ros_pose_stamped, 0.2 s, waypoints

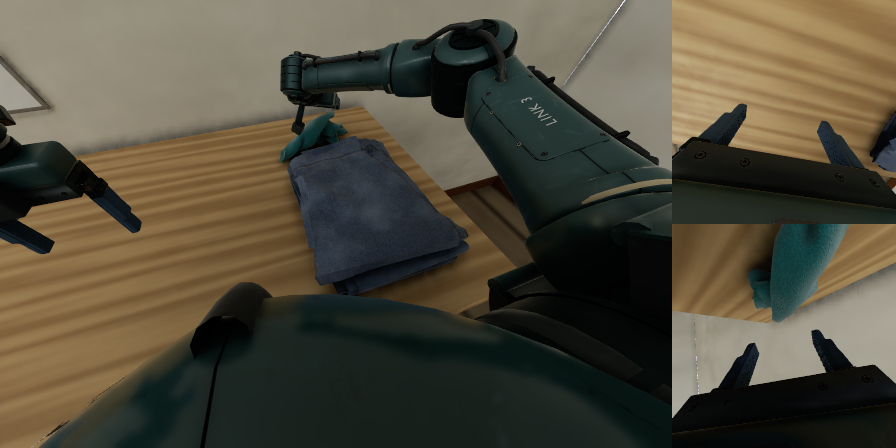R 731 -216 950, 69 -45 -57, 54 84 0, 75. L 393 239 982, 0 0 -100, -2 -100 0, 100. Base. Head -20 52. Camera 100 -26 1238, 58 -21 -79, -34 -94 0
right_pose: {position: {x: 0.7311, y: -0.2162, z: 0.9499}, orientation: {x: 0.251, y: 0.849, z: -0.133, w: 0.445}}
right_gripper: {position: 0.0748}
left_pose: {position: {x: 0.3927, y: 0.2391, z: 0.9822}, orientation: {x: -1.000, y: 0.008, z: 0.002, w: 0.002}}
left_gripper: {position: 0.0995}
base: {forward: 0.0000, left: 0.0000, turn_left: 0.000}
head: {pan: -0.350, tilt: 0.907}

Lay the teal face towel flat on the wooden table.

right_pose: {position: {x: 0.7415, y: -0.2226, z: 0.9319}, orientation: {x: 0.251, y: 0.849, z: -0.133, w: 0.445}}
right_gripper: {position: 0.0698}
left_pose: {position: {x: 0.3927, y: 0.2391, z: 0.9819}, orientation: {x: -1.000, y: 0.008, z: 0.002, w: 0.002}}
base: {forward: -0.0002, left: 0.0000, turn_left: 0.000}
